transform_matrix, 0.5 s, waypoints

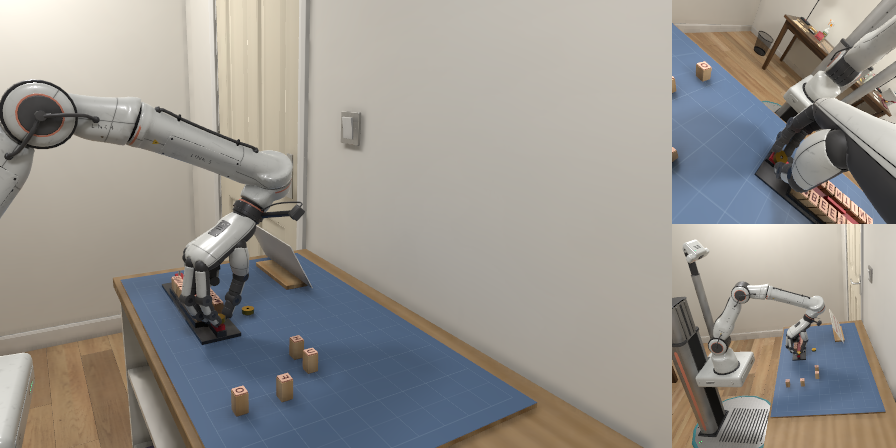R 530 21 61, 1 -1 -100, -96 -27 0, 14, tips 16 49 175, 35 82 177, 9 87 178, -14 57 88, -30 56 80. Base. Camera 344 -891 489, 41 87 -26, 91 -42 3
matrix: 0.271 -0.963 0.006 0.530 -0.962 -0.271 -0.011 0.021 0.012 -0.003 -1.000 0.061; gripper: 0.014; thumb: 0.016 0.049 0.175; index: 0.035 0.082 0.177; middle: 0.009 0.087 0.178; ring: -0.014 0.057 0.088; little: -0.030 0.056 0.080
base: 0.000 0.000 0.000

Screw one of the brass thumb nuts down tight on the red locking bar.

matrix: -0.136 -0.991 -0.005 0.528 -0.991 0.136 -0.005 0.020 0.006 0.004 -1.000 0.060; gripper: 0.000; thumb: 0.029 0.087 0.160; index: 0.030 0.065 0.170; middle: 0.008 0.066 0.167; ring: -0.014 0.058 0.081; little: -0.030 0.058 0.074
